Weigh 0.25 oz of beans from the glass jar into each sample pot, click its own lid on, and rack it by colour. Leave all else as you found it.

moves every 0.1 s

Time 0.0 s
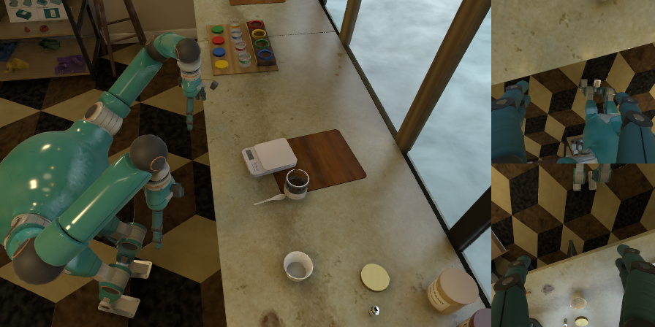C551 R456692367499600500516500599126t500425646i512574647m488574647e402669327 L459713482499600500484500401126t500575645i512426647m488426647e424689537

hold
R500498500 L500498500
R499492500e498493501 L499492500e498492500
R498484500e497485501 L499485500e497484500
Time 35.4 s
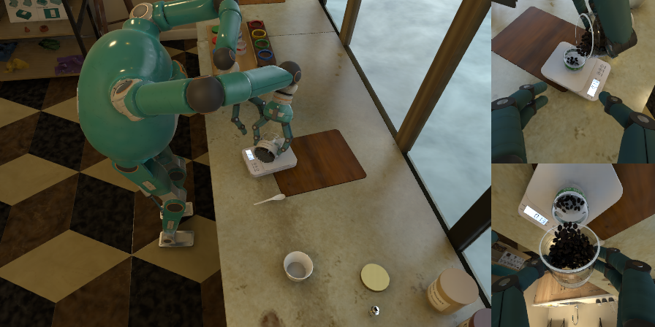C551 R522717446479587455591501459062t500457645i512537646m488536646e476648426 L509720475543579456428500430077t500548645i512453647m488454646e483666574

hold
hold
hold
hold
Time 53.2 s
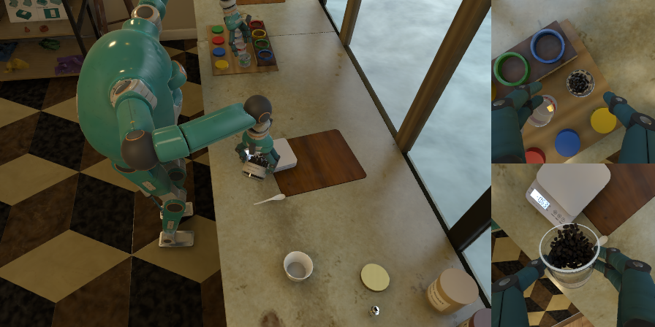C551 R512714425503600505591500459062t500457645i512537646m488536646e441661392 L496725600528595487456501410092t500555646i512446647m488446647e424667657

L478496545503500506500
L478498548504500506500
L477499548504500507500
L477500548504500507500
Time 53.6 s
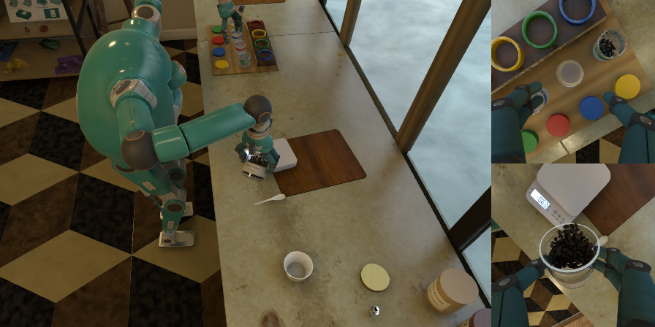C551 R512714426503600505591500459062t500457645i512537646m488536646e441661392 L485724620519598491456501410092t500555646i512446647m488446647e408665658

L477500548504500506500
L477501548504500506500
L478501547504500507500
L478502547504500507500e483501499
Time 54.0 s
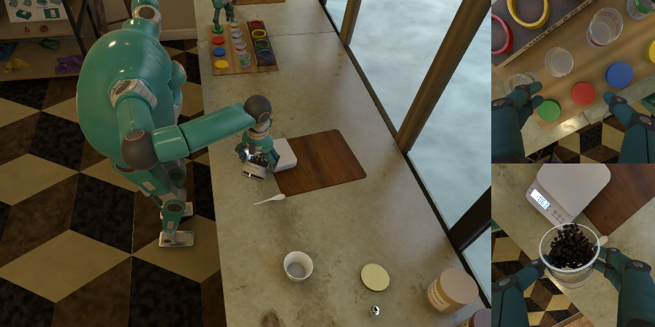C551 R512714426503600505591500459062t500457645i512537646m488536646e441661392 L475724640509599496456501410092t500555646i512446647m488446647e396664657

L480505543504499506500e485502499
L482507538504499505500e489501499
L486512529503500504500
L492512519502500502500
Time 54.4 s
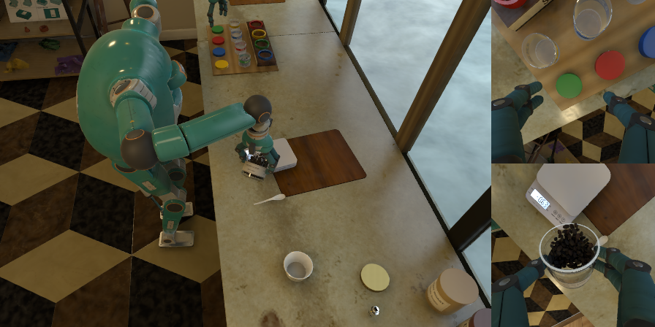C551 R512714426503600505591500459062t500457645i512537646m488536646e441661392 L467727657502600501456502410092t500555646i512446647m488446647e391665657

L496510509501500502500
L499504503
hold
hold
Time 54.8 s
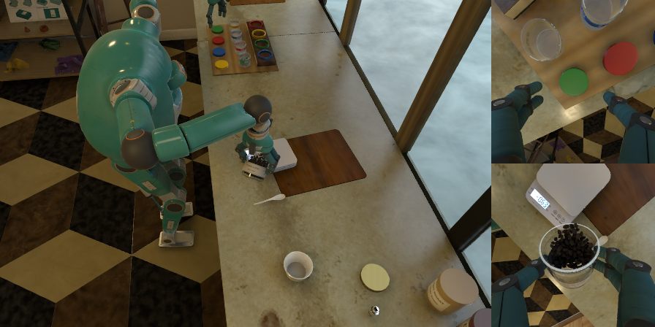C551 R512714426503600505591500459062t500457645i512537646m488536646e441661392 L466730659500600501456501410092t500555646i512446647m488446647e391665657

L501510498t500496500i500502500m500503500
L502520497t500487500i500511500m500511500
L501523498t500487500i500512500m500512500
L500521499t500491500i500512500m500512500
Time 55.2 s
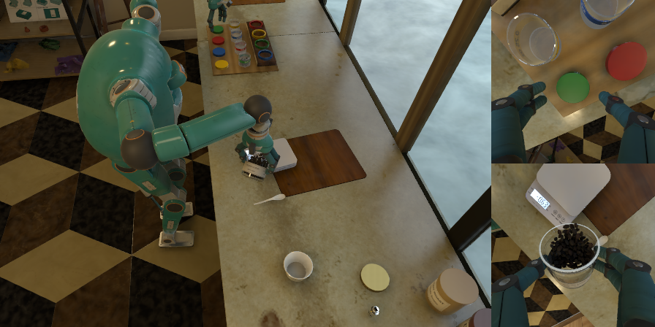C551 R512714426503600505591500459062t500457645i512537646m488536646e441661392 L466736658500600502456502410075t500545646i512454647m488454647e392665657

L500516500t500496500i500512500m500512500
L500511500t500498500i500512500m500512500
L500505500t500496500i500512500m500512500
L500504500501500499500t500491500i500510500m500506500
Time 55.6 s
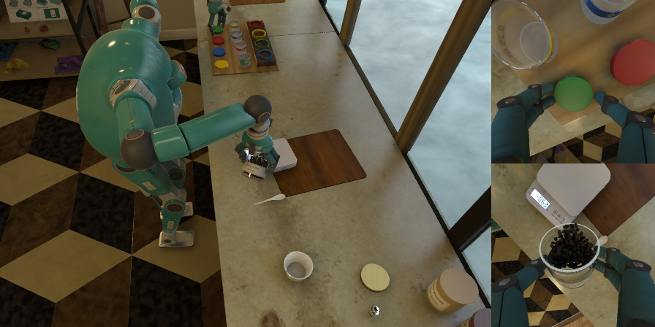C551 R512714425503600505591500459062t500457645i512537646m488536646e441661392 L466741658500600501456501410057t500541645i512467647m488467647e393665657

Lt500488500i500505500m500505500
Lt500496500i500503499m500503499
Lt500486497i500511497m500511497
Lt500476494i500519494m500519494
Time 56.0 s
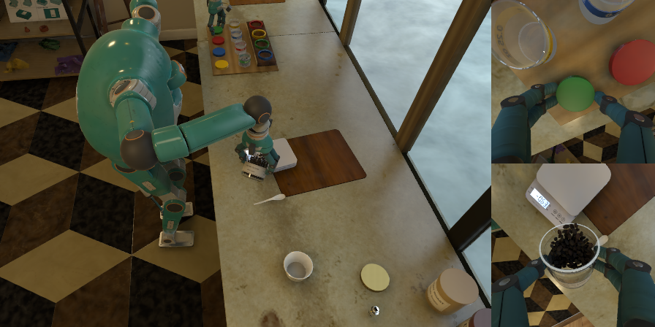C551 R512714425503600505591500459062t500457645i512537646m488536646e441661392 L466741658501600501456501410053t500540645i512470647m488470646e393665657

Lt500471493i500521494m500520494
Lt500470493m500520495
hold
Lm500519495
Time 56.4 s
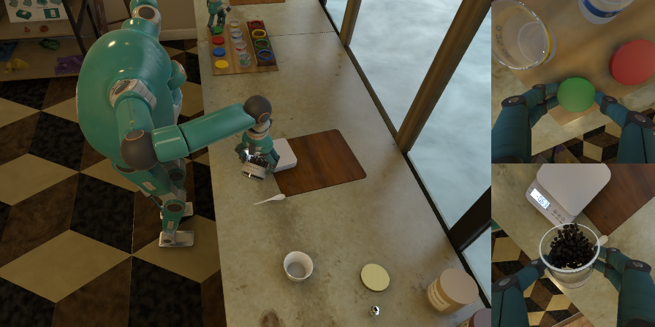C551 R512714425503600505591500459062t500457645i512537646m488536646e441661392 L466741658501600501456501410050t500539645i512472646m488472646e393665657

hold
hold
L502492501
L503481498
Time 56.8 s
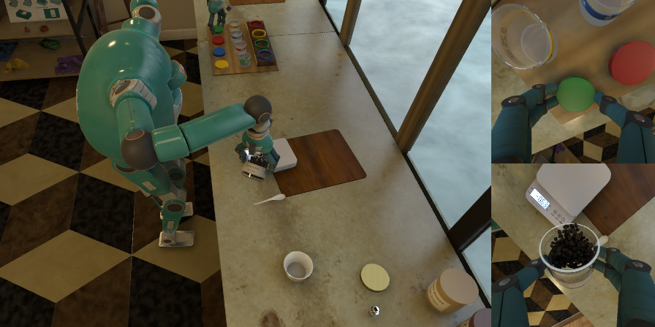C551 R512714426503600505591500459062t500457645i512537646m488536646e441661392 L466738658501600502456502410050t500538645i512471646m488472646e393665657

L506472489
L510469479
L515474468
L520481460
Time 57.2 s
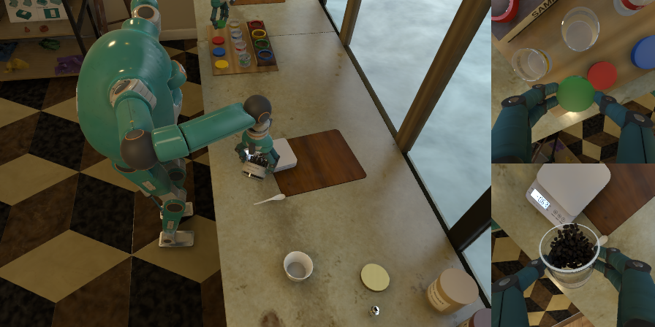C551 R512714425503600505591500459062t500457645i512537646m488536646e441661392 L472727647501600503456503410050t500538645i512471646m488472646e396665658

L523489456
L524495454499500500500
L523499453
L523500453
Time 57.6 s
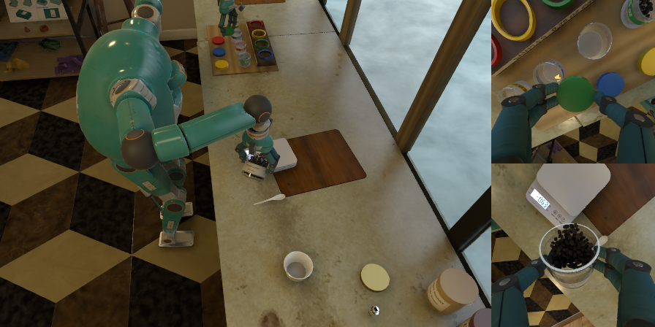C551 R512714426503600505591500459062t500457645i512537646m488536646e441661392 L482725628501600502456503410050t500538645i512471646m488472646e412666658

L523500454e543502493
L523500454e545500489
L523501454e545500486
L522501455
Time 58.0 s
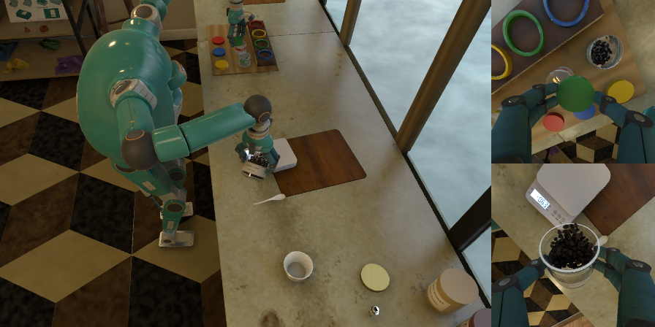C551 R512714426503600505591500459062t500457645i512537646m488536646e441661392 L492725608501600503456503410050t500538645i512471646m488472646e432666654

L520502459
L517505464
L513506473
L509507481
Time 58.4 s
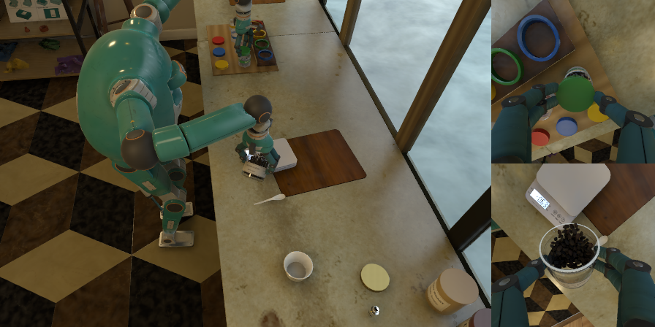C551 R512714425503600505591500459062t500457645i512537646m488536646e441661392 L499727594501600503456503410050t500538645i512471646m488472646e447668647

L505505491
hold
L500500500499500500500
hold
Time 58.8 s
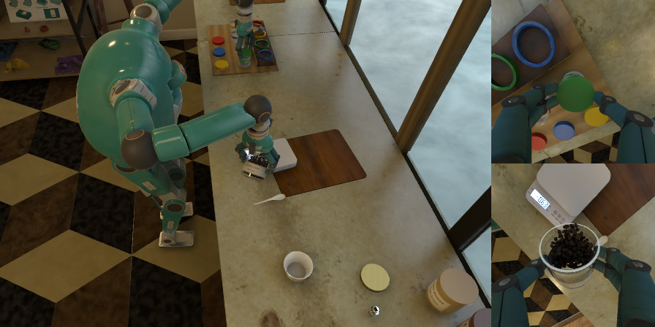C551 R512714426503600505591500459062t500457645i512537646m488536646e441661392 L500728592501600502456502410050t500538645i512471646m488472646e449669646

L499500500501500499500t500466490i500524492m500524492
L498501499507500497500t500456482i500533487m500533487
L497501497512500494500t500455481i500534487m500534487
L498502497511500494500t500454480i500535486m500535486
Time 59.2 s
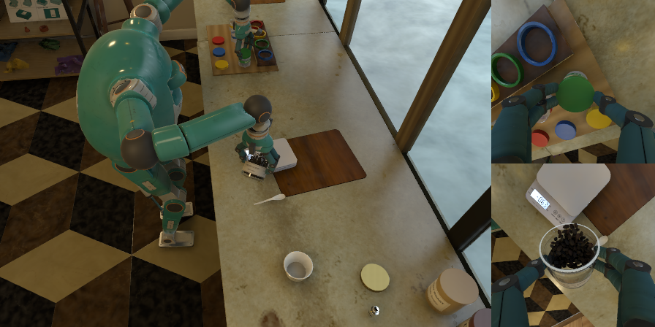C551 R512714426503600505591500459062t500457645i512537646m488536646e441661392 L500728592507599513456515411049t500537645i512471646m488472646e451668644

L499504498507500496500
L500504501504500498500
L501502503
L502500504
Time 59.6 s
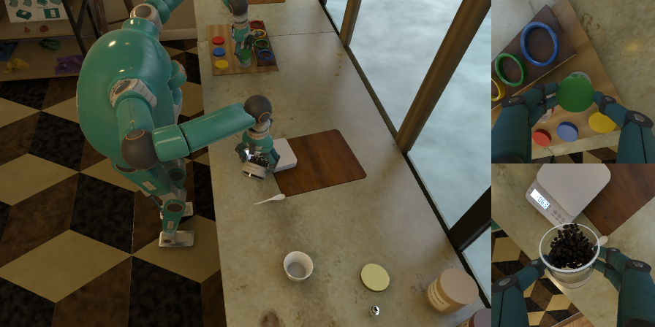C551 R512714426503600505591500459062t500457645i512537646m488536646e441661392 L500729593509598519457521412049t500537645i512471646m488472646e453668643

L502500504499500501500
L501501503496500502500
L501502503493500503500
L501503503492500504500
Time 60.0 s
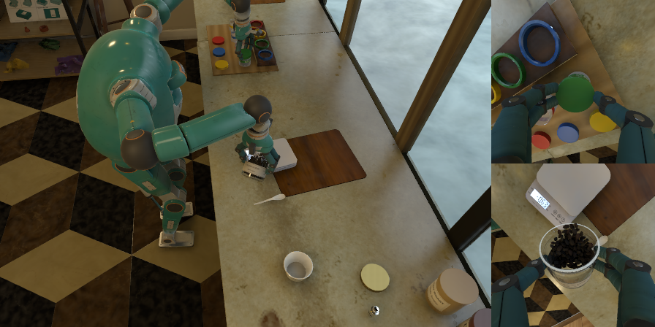C551 R512714426503600505591500459062t500457645i512537646m488536646e441661392 L500730594506599512456513411049t500537645i512471646m488472646e451668645

L501503502492500504500
L501503502493500504500e495500504
L501503502494500503500
hold
